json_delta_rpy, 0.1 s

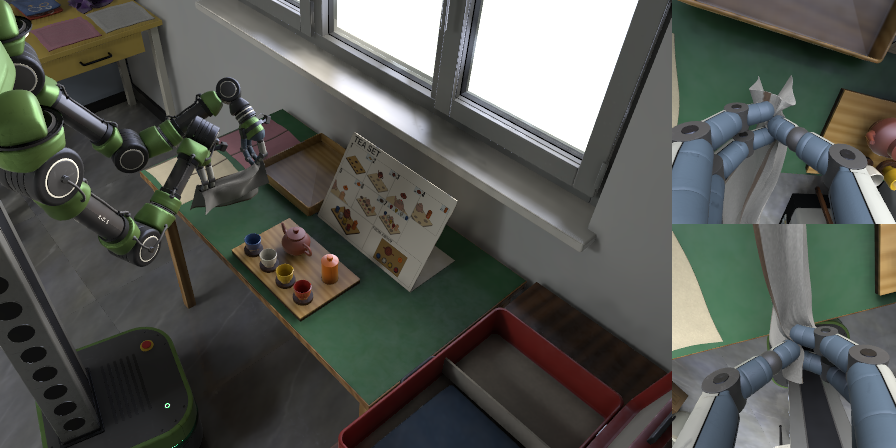R 465 124 166, 0 0 -100, 5 -100 0, 0, tips 0 4 142, 12 13 146, -12 18 144. L 647 149 167, 3 -14 -99, 39 -91 14, 0, tips 0 -4 141, 12 -16 144, -12 -13 146. Base. Camera 172 -1313 1338, 33 64 -69, 89 -46 0

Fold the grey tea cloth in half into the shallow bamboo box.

{}
